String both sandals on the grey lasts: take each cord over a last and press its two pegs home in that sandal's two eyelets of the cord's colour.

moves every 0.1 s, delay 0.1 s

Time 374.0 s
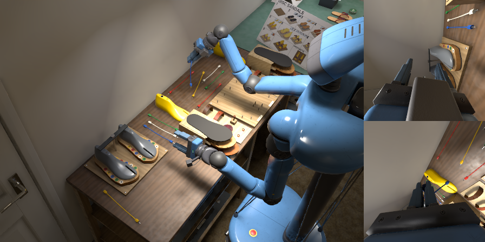C548 R512798620436577502577564507010e594814592 L495823510419509559492596474060e607864461

R500481500e500479500 L500481500e499480500
R500482500e500480500 L500482500e500480500
R500482500e500480500 L500482500e500480500
R500481500e500480500 L500481500e500480500
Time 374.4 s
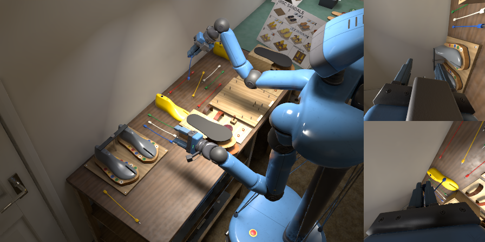C548 R513788620436577502577564507010e594806592 L495813510419509559492596474060e607855461

R500483500e501481500 L501483500e501480500
R500488500e502485499 L501489500e504480499
L500496500e503489499
Le500497500
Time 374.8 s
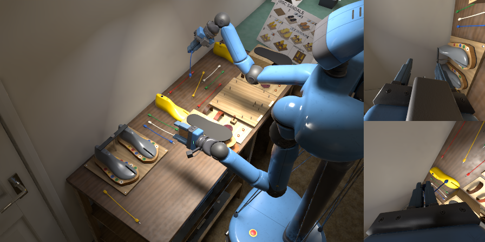C548 R512782620436577502577564507010e594798592 L496807510419509559492596474060e608847461

hold
R500499500
hold
hold
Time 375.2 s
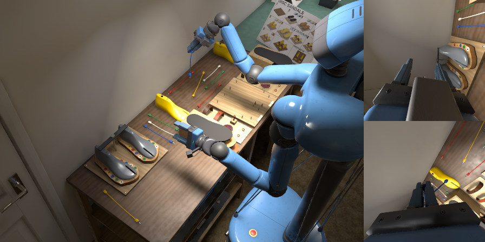C548 R512782620436577502577564507010e594797592 L495807510419509559492596474060e608846461

hold
B500502500
B500508500
B500517500
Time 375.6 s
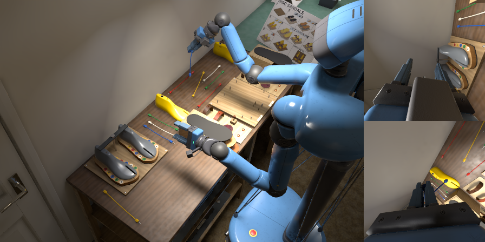C548 R512781620436577501577564507010e594797592 L495807510419509559492596474060e608846460

B500526500
B499535500
B499543500
B499550500
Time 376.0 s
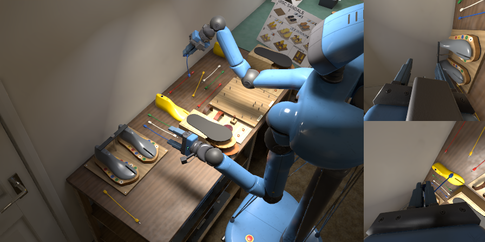C548 R505782610436577501577564506010e588797583 L488807500419509559492596474060e602846452

B500554500
B500556500
B500557500
B499558500
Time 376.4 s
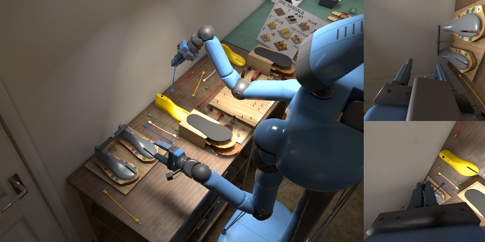C548 R491781590436577502577564507010e574797564 L473807480419509559492596474060e588846433

B499556500
B499552500
B500547500
B500540500
